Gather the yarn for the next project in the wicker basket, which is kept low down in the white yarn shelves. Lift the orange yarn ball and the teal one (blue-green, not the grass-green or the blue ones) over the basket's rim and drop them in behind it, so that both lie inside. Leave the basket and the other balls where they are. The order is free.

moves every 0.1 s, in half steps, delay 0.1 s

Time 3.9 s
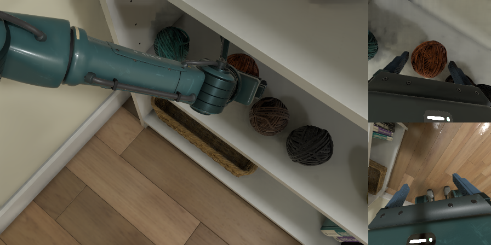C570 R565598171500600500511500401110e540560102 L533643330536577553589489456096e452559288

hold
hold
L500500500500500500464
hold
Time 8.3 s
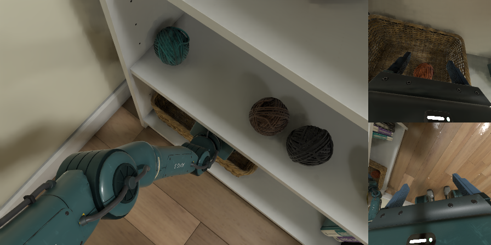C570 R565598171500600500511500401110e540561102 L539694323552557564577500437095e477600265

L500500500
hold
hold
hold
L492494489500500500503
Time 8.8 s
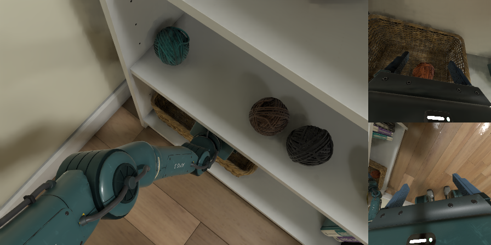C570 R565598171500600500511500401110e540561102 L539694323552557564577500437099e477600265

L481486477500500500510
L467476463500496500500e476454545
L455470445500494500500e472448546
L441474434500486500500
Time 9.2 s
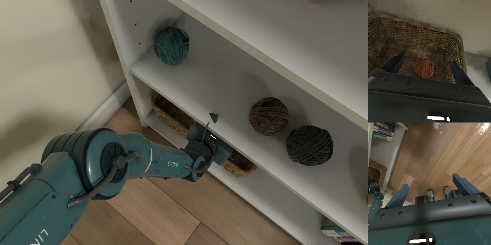C570 R565598171500600500511500401110e540561102 L535691318551557564578500438109e473593271

L434482427500478500500
L431486423500474500500
L429484424500472500500
L428476430500468502500e491496504
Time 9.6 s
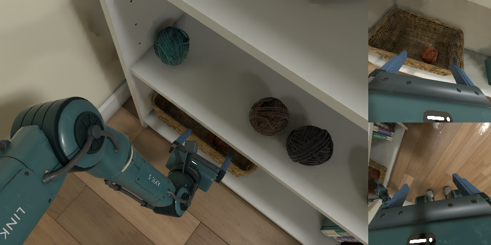C570 R565598171500600500511500401110e540561102 L521686302541557571586500450109e467588277

L428462440500466502500e491490508
L434440461502464500500e484478515
L440422485502464500500e476464523
L452410507500466500500e473448527
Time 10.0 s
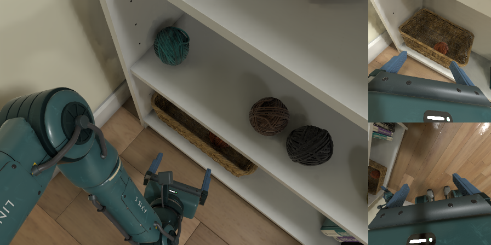C570 R565598171500600500511500401110e540561102 L505677289522558579596500473109e464585279

L461404521500468500500e469436530
L469402532502468500500
L475404539502468500500
L486412554500466500500
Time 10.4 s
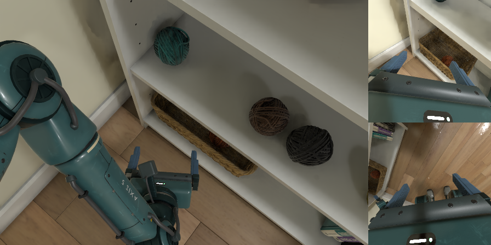C570 R565598171500600500511500401110e540561102 L495656293502558582600500497109e457572286

L500420567500464500500
L515436579502464502500
L526452585502466500500
L536466587502468500500
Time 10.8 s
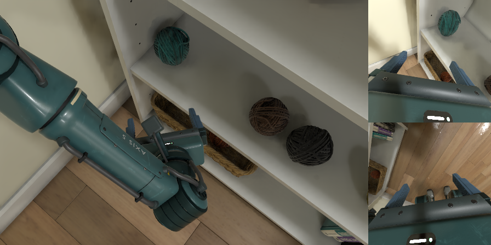C570 R565598171500600500511500401110e540560102 L495639307481558579597501523109e452561288

L543474588500472500500
L541480578500476500500
L535482567502480500500
L525488546502486500500
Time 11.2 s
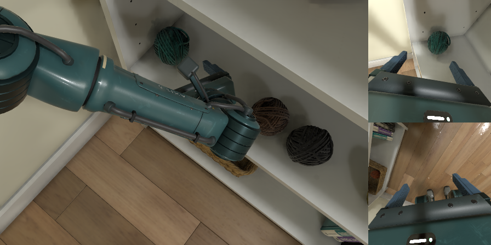C570 R565598171500600500511500401110e540560102 L503632325463558573589501545109e458564287

L515494528500492500500
L506498513
L503500506502500500500
hold
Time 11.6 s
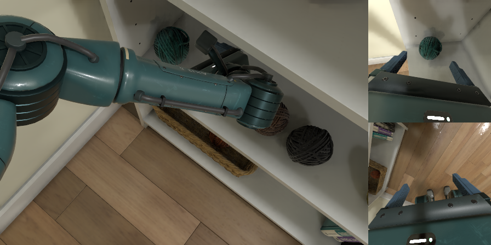C570 R565598171500600500511500401110e540560102 L506631332457558569585501552109e463566286

hold
L495506507
L489514518
L483524530
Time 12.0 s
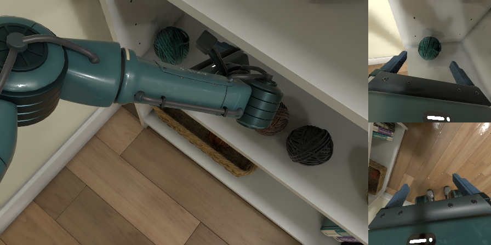C570 R565598171500600500511500401110e540560102 L506631333457557570586500552109e463566286

L477532539e502502500
L475534541
L477530539
L478530535
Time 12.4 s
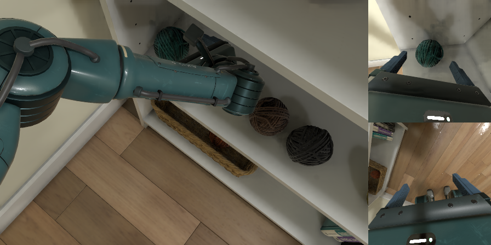C570 R565598171500600500511500401110e540561102 L502637341457557570586500552109e463567286

L480528532500500498482
L484522525
L491514516
L495506507
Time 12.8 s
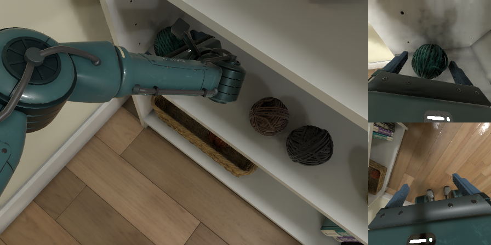C570 R565598171500600500511500401110e540561102 L497643348457558570585500552099e464570285

hold
hold
L500500500500500500464
hold
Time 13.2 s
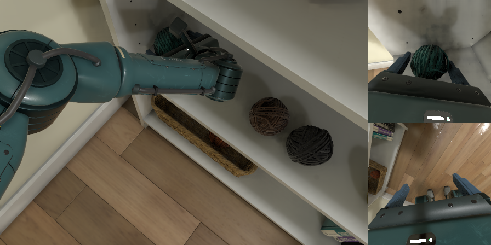C570 R565598171500600500511500401110e540561102 L497644349458558570586500552091e464570285

hold
hold
hold
hold
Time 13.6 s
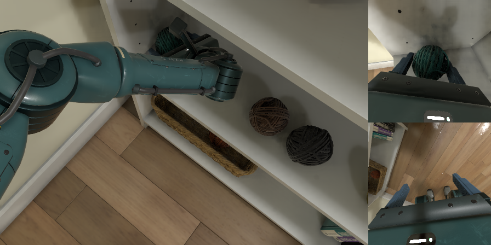C570 R565598171500600500511500401110e540561102 L497644349458558570586500552077e464570285

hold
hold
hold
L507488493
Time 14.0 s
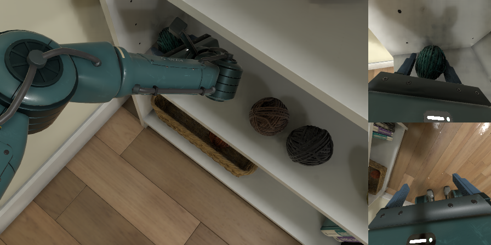C570 R565598171500600500511500401110e540561102 L497644349458558570586500552064e464570285

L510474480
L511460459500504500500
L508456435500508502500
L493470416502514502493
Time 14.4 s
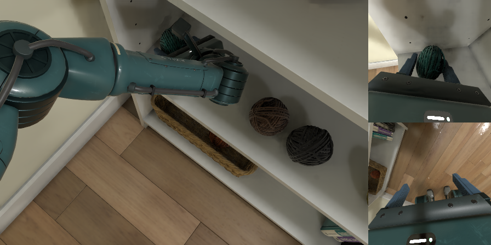C570 R565598171500600500511500401110e540561102 L498639344459558570586500551061e461567286

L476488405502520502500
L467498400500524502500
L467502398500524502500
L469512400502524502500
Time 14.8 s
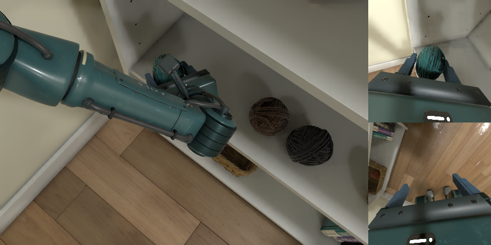C570 R565598171500600500511500401110e540561102 L495635324470556577593500537063e451560288

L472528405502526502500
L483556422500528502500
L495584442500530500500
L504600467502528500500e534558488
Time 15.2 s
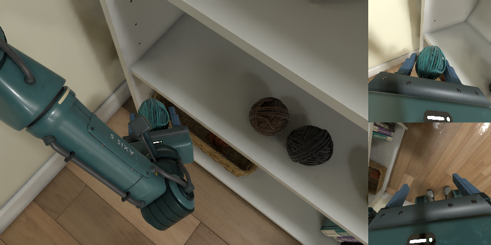C570 R565598171500600500511500401110e540561102 L490641304486555582599500517063e450562288

L511606482502526500500e539564483
L517606491502524500500
L516606497500526500500
L523596514500528500500
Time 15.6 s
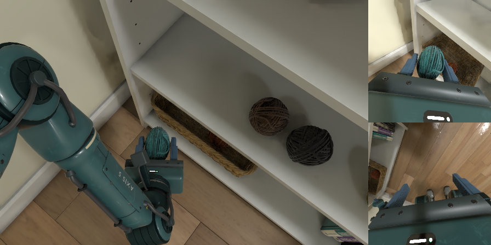C570 R565598171500600500511500401110e540561102 L492664299503553585600500497057e458576284

L535584534502528500500
L543558557502528500500
L548534574500528500500e513508494
L548514585500526500500e512494500
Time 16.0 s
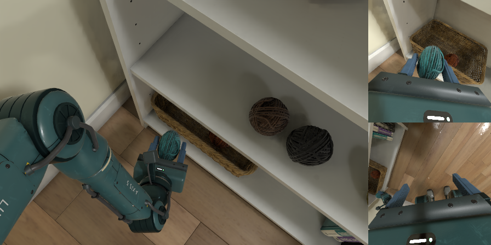C570 R565598171500600500511500401110e540561102 L498682304519552584598500478057e461587279

L551504586500522498500
L548502585500520498500
L548506583502520500500
L543518569502514500500
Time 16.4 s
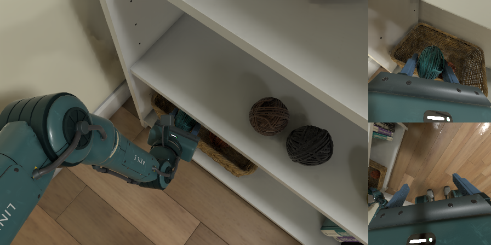C570 R565598171500600500511500401110e540561102 L510685325536551578591500458057e464588278

L536526554500508498500
L525526536
L514518520500500500538
L508508509
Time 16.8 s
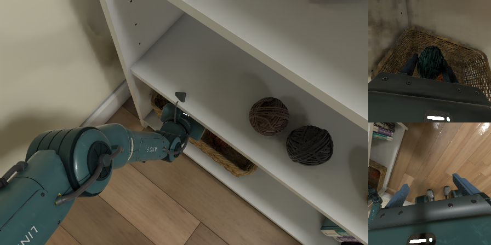C570 R565598171500600500511500401110e540561102 L518690338542550575587500451057e469597270

L501502504
hold
hold
hold
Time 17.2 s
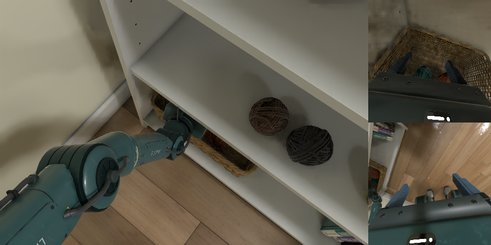C570 R565598171500600500511500401110e540560102 L519692339542550576587500451089e471600267

hold
hold
hold
L492496489500500500504
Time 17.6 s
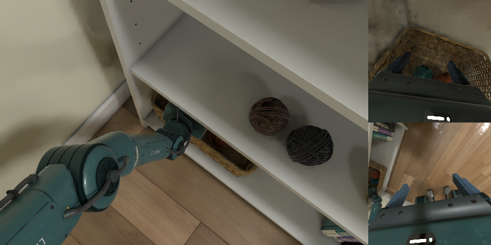C570 R565598171500600500511500401110e540561102 L519692339542550576587500451095e471600267

L481490475500500500514
L466482460
L453476444498500500507
L444474431494500503500
